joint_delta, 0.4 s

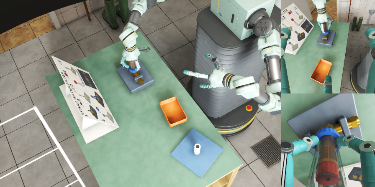R joints 90 18 -92 65 -122 105 158, 615 -119 122, 1 1 -100, 81 58 1, 41, tips 0 -29 145, 22 13 144, -26 15 146. L joints 50 58 -7 108 -91 97 -123, 455 253 378, 29 -88 -39, -83 -43 36, 142, tips 0 82 147, 71 -41 147, -71 -41 147. Torso joints 346. Camera 1020 938 1603, -20 -50 -84, -87 49 -9

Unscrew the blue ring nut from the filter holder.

R514493456489542473162509t500497501i508505503m498501501 L503498496497498501499500
